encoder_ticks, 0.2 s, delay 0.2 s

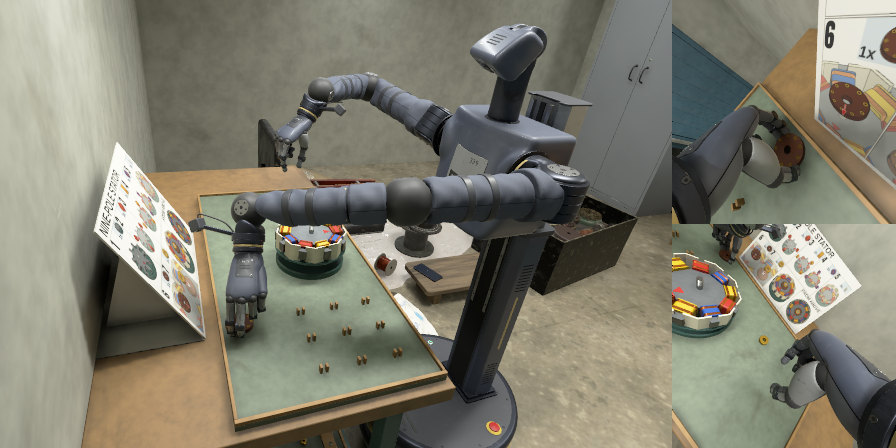R joints 123 77 -113 121 -93 60 -156, 481 -290 175, 0 1 -100, 92 39 0, 20, tips 15 22 124, 15 72 126, 6 44 74, -10 40 66, -21 39 59. L joints 91 -2 -117 36 79 -89 113, 702 143 27, -1 0 -100, -26 -97 0, 48, tips 15 -14 124, 24 -77 125, 7 -77 125, -10 -40 63, -21 -39 57. Torso joints 615. Base. Camera 795 808 628, -34 -81 -48, -93 34 9
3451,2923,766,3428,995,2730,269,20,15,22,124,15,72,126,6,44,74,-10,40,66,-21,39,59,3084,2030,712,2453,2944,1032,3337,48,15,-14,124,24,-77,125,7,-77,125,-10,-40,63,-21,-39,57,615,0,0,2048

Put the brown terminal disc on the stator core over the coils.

3452,2924,766,3428,995,2730,269,20,15,23,124,15,72,126,6,43,74,-10,40,65,-21,39,59,3168,2057,757,2603,2965,929,3429,33,16,-35,121,23,-66,124,6,-68,123,-10,-40,59,-21,-40,54,616,0,0,2048
